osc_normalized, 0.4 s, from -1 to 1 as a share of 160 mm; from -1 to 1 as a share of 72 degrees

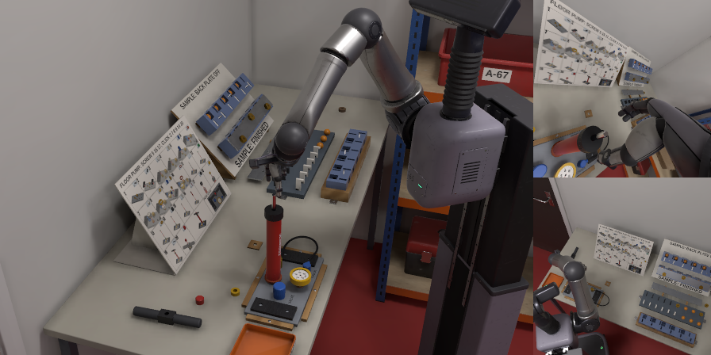R 428 -131 313, 0 0 -100, -7 -100 0, 61, tips 12 3 104, 20 76 105, 6 76 106, -8 34 55. Base. Camera 814 1074 1126, -25 -81 -53, -96 29 0

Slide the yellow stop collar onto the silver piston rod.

[-0.001, 0.000, 0.004, 0.000, 0.000, 0.000, -0.51, 0.000, 0.000, 0.000, 0.000, 0.000, 0.000, 0.000, 0.000, 0.000, 0.000, 0.000, 0.000, 0.013, 0.003, 0.000]
